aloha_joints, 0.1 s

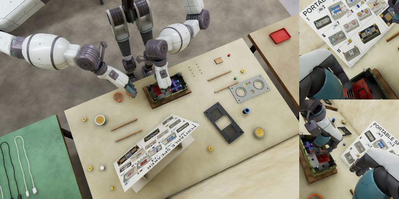R joints 38 77 -47 139 55 -55 28, 440 -236 193, -1 0 -100, 82 57 0, 119, tips 21 -14 152, 30 130 154, 6 130 155. L joints 30 19 -52 124 0 -101 54, 496 -37 89, 0 1 -100, -100 0 0, 9, tips 22 -37 153, 24 -76 155, 9 -56 79. Torso joints 568. Base. Camera 861 -262 1185, -29 12 -95, 41 91 -1
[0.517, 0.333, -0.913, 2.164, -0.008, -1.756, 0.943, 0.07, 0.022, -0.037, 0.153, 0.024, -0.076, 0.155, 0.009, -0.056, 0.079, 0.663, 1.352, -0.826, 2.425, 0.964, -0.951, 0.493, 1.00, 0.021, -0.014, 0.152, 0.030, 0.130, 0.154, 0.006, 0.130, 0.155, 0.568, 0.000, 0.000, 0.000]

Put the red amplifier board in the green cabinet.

[0.509, 0.341, -0.912, 2.164, -0.007, -1.736, 0.943, 0.00, 0.024, -0.049, 0.150, 0.025, -0.064, 0.150, 0.009, -0.056, 0.078, 0.662, 1.352, -0.826, 2.424, 0.964, -0.951, 0.493, 1.00, 0.021, -0.013, 0.152, 0.030, 0.130, 0.154, 0.006, 0.130, 0.155, 0.568, 0.000, 0.000, 0.000]
